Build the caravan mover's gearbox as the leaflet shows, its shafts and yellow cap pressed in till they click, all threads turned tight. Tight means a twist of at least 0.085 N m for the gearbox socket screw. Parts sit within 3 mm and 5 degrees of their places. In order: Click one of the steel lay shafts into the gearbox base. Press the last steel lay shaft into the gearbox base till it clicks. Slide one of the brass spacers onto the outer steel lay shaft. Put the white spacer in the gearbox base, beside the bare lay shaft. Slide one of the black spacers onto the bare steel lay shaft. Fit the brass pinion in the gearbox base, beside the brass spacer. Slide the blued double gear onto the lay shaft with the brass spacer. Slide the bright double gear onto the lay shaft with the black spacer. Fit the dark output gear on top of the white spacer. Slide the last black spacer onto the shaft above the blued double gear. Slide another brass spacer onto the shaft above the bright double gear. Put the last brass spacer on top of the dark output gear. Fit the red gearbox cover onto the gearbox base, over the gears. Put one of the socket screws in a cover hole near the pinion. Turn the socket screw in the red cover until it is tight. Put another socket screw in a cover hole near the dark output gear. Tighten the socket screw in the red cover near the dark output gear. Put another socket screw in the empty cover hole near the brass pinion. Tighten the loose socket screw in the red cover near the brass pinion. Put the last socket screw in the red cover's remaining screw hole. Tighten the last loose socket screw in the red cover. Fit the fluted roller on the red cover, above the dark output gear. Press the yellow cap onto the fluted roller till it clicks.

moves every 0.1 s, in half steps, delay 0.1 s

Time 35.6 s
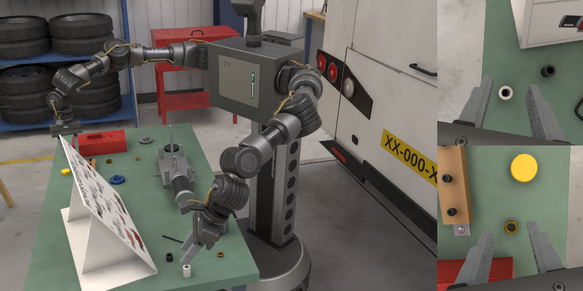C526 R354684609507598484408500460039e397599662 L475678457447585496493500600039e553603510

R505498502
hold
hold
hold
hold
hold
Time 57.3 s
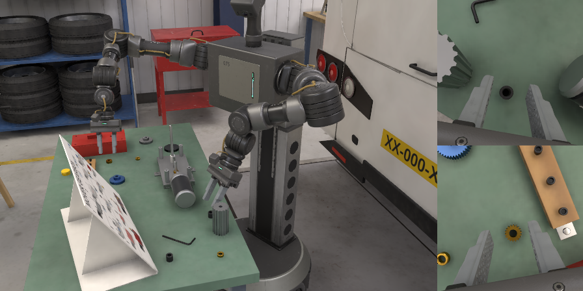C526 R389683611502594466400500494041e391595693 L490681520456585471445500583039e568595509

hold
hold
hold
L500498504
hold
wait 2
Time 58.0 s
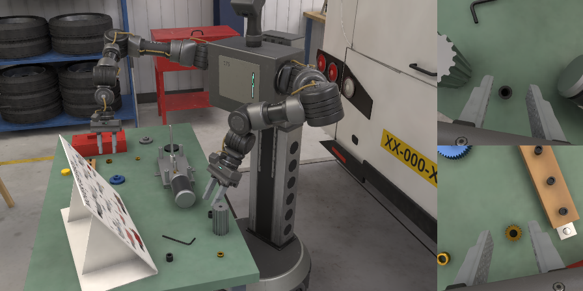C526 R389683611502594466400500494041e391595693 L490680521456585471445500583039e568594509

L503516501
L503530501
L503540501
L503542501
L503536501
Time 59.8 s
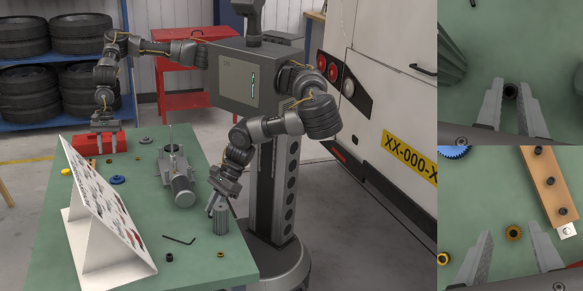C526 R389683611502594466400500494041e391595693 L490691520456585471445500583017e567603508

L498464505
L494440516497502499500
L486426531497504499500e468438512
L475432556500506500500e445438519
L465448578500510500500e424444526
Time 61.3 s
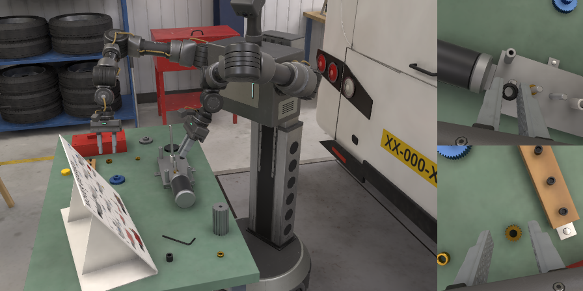C526 R389683611502594466400500494041e391595693 L464665575450585483468500595017e516574537

L462506588500512500500
L468528574501510502500
L480540547
L493538519
L502524504
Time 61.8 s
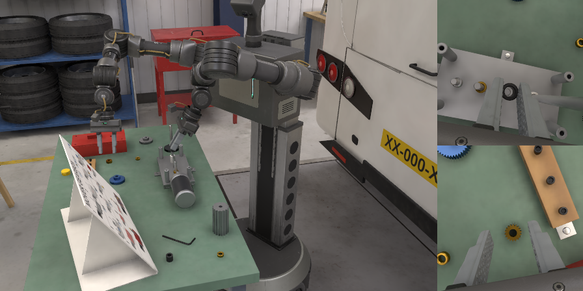C526 R389683611502594466400500494041e391595693 L455670594449585487476500597017e501576554

hold
L503502501
hold
hold
hold
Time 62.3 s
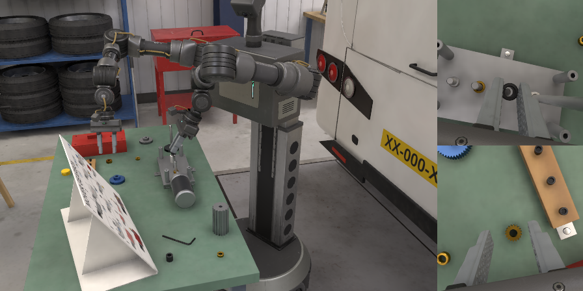C526 R389683611502594466400500494041e391595693 L455672594449585487476500597017e500579554

hold
hold
hold
L504500500
hold
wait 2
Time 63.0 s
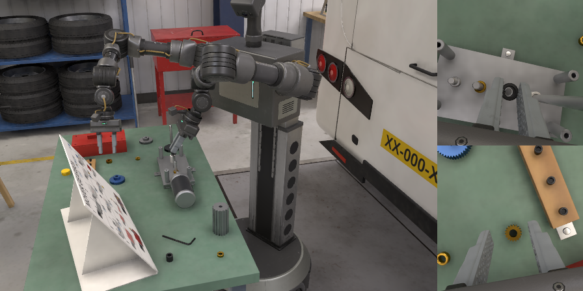C526 R389683611502594466400500494041e391595693 L455672593449585487476500597017e500578554

L502508504
L500516504
L502518504
L503518501
L503528501
L503540501
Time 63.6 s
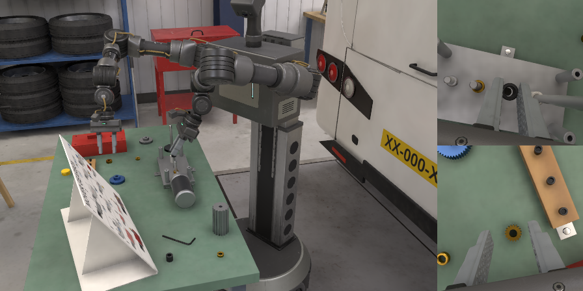C526 R389683611502594466400500494041e391595693 L455675594449585487476500597017e499581554

L503544501e491536495
L501542502
L502532504
L503522503
hold
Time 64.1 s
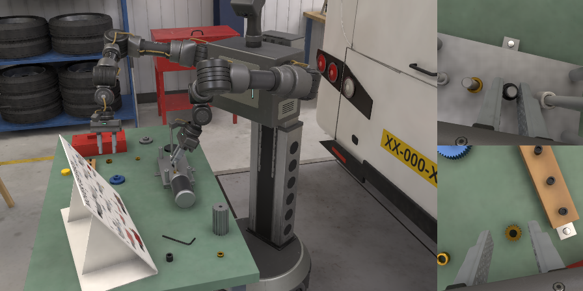C526 R389683611502594466400500494041e391595693 L455685594449585487476500597017e496590554

L503504501
hold
hold
L503502501500500500510
hold
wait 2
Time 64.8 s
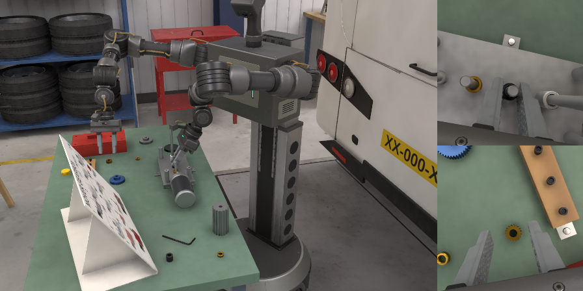C526 R389683611502594466400500494041e391595693 L455686594448585487476500597018e496591554

L501500502
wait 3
L503500501
hold
hold
R500514500 L503484501
R500528500 L503462501
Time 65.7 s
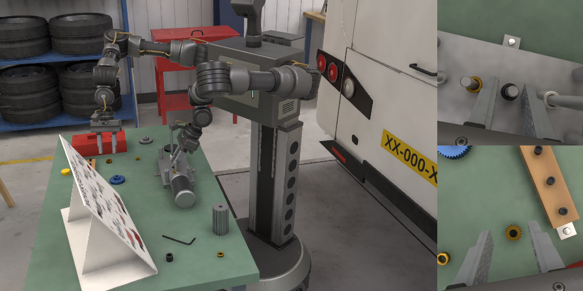C526 R389683611502594466400500494041e391595693 L455686593449585487476500597027e496591554

R501536502e498518486 L502438499
R503540503e498518486 L506424493499500498500
R503530501 L516420477
R503520501500500500460 L526424457501500497500
R503510501 L538442434
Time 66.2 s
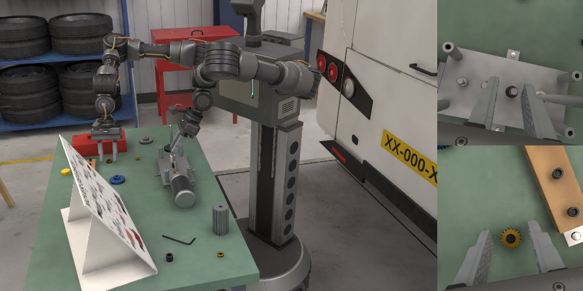C526 R389692611502594466400500494041e391599691 L457668590449585487476500597027e502576552

L545460417500500496500
L550476408502500495500
L551482406502500495500e609504412
L551484406500500496500
L551482406500500496500
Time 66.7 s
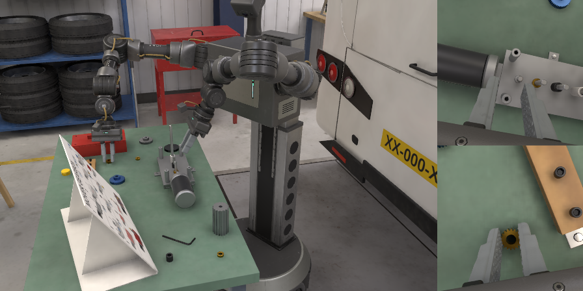C526 R389693611502594466400500494020e391600691 L469659567453587488476500597027e527571531

L552482408500500496500
L551482406500500496500
L551484406502500495500e611518464
L551484406502500495500
L550484408500500496500
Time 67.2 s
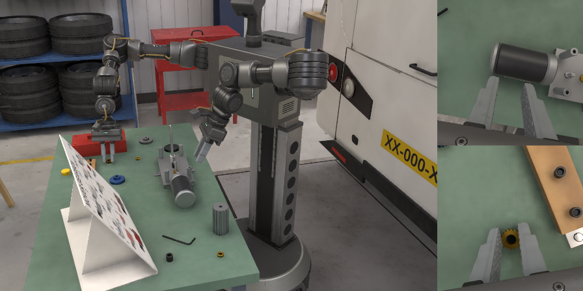C526 R389693611502594466400500494020e391600691 L482654541456589490477500597027e558574516

L545492415500500496500
L530510442
L516526473
L506522493
hold
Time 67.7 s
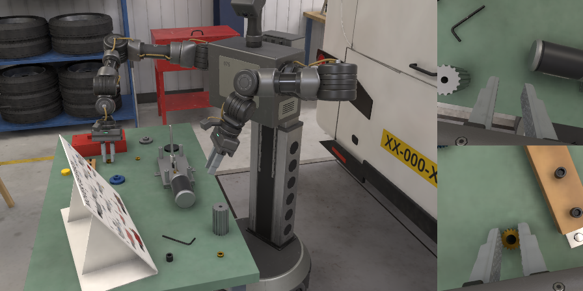C526 R389693611502594466400500494020e391600691 L491655525459590490477500597027e576580513

hold
L503500501
hold
R504498498
R510492489
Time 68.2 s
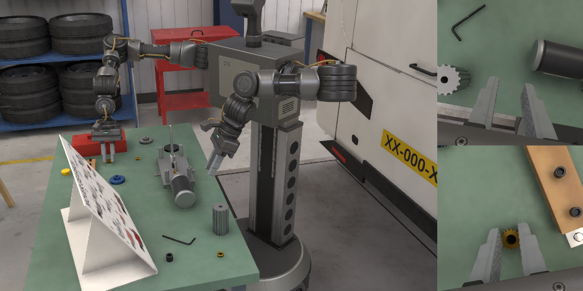C526 R389693611502594466400500494020e391600691 L491656525459590490477500597027e577581512

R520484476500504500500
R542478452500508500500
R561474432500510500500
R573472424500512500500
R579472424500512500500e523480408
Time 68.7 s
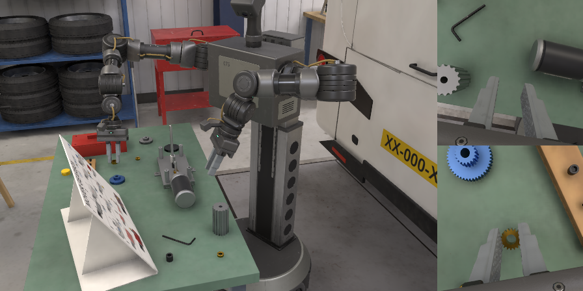C526 R399688599500594466400500500020e392597682 L491656525459590490477500597027e576581512

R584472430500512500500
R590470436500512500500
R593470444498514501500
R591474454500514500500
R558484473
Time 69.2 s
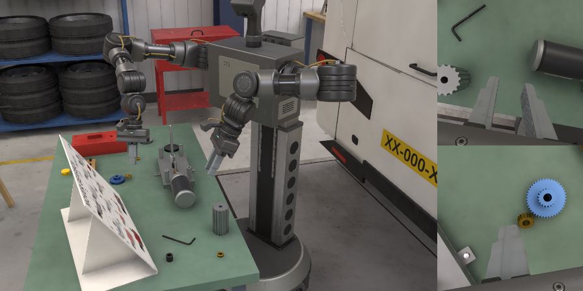C526 R422680582496594466401500512000e400592659 L491656525459590490477500597027e576581512

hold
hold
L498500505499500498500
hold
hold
